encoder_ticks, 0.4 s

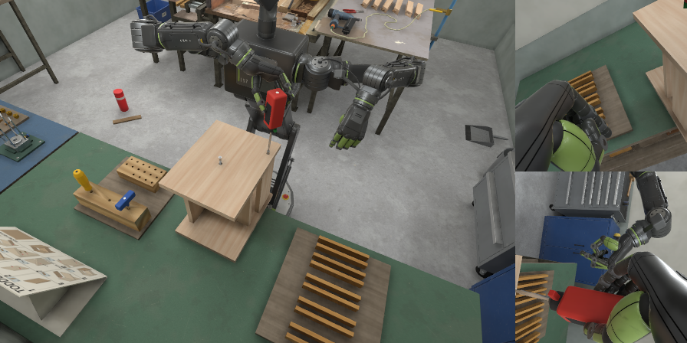R joints 114 12 -78 94 120 -49 -67, 374 177 1280, 51 51 -69, -72 69 -3, 36, tips 13 18 124, 20 68 125, 4 70 125, -13 72 121, -28 88 110. L joints 77 113 -50 134 104 -68 35, 306 363 1158, 3 -22 -97, -100 -7 -1, 0, tips 21 -44 80, 18 -48 125, 7 -44 74, -10 -40 67, -22 -39 59. Torso joints 458. Base. Camera 995 379 1778, -60 -22 -77, -41 91 6
3344,2190,1164,3118,3413,1485,1285,36,13,18,124,20,68,125,4,70,125,-13,72,121,-28,88,110,2928,3332,1480,3568,3235,1274,2447,0,21,-44,80,18,-48,125,7,-44,74,-10,-40,67,-22,-39,59,458,0,0,2048

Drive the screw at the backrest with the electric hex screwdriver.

3347,2188,1152,3125,3401,1497,1308,21,29,59,109,20,52,120,3,60,122,-12,66,121,-28,88,110,2928,3332,1480,3568,3235,1274,2447,0,21,-45,81,17,-48,124,7,-44,74,-10,-40,66,-22,-39,60,458,0,0,2048
